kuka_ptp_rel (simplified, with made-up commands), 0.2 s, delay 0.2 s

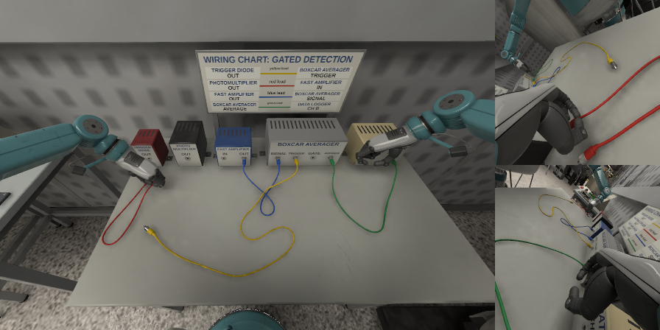R joints 96 55 -102 60 135 -70 -89, 551 -376 76, 1 0 -100, 16 99 0, 8, tips 18 31 107, 18 63 108, 7 43 74. L joints 84 53 -93 73 125 -67 -101, 515 293 21, 10 -3 -99, 26 96 0, 0, tips 18 -37 105, 19 -53 107, 6 -44 68. Torso joints 246. Base. Head 0 49. Camera 171 0 517, 65 0 -76, 0 -100 0

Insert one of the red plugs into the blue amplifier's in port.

L: PTP_REL {A1 0.91, A2 0.08, A3 0.43, A4 1.55, A5 -0.46, A6 -0.21, A7 2.03}
L: SET_middle({middle_x 0.0, middle_y 0.0, middle_z -0.9})
